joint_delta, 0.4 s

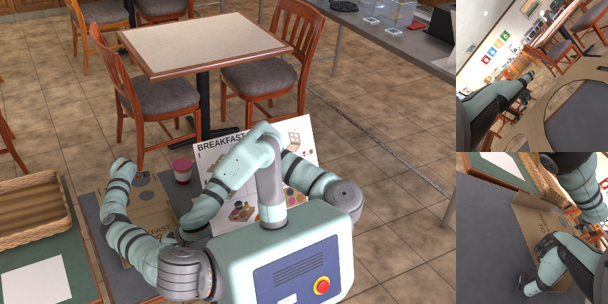R joints 121 10 -92 107 -149 89 -99, 373 171 781, -4 -2 -100, 90 44 -4, 31, tips 13 9 91, 13 69 91, 5 37 62. L joints 84 36 -53 48 52 -46 48, 820 185 770, 29 -2 -96, -95 7 -29, 0, tips 54 -80 67, 19 -58 83, 4 -61 88. Torso joints 113. Base. Camera -500 452 1853, 71 -38 -60, -47 -88 1

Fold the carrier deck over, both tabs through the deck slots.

R496499499494506497495503t500500500i499506502m500499500 L447531508598443476574500t500500499i500502498m500503498 B500500500
